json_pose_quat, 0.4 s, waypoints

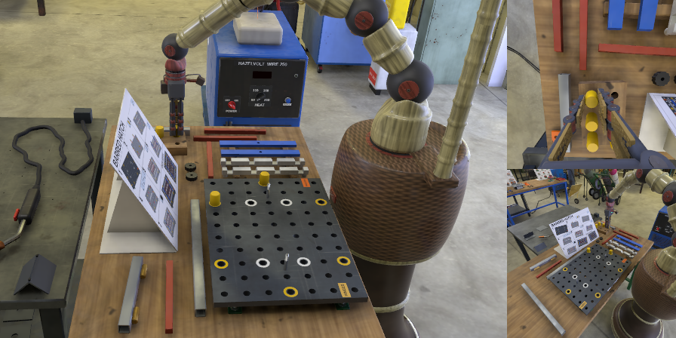R 682 -292 62, -1 0 -100, -7 100 0, 26. Base. Camera 694 1383 933, -14 -84 -52, -99 12 7
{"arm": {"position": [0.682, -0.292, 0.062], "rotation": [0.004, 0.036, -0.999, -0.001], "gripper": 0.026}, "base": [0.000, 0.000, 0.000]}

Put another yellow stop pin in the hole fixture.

{"arm": {"position": [0.666, -0.274, 0.112], "rotation": [0.004, 0.036, -0.999, -0.002], "gripper": 0.000}}
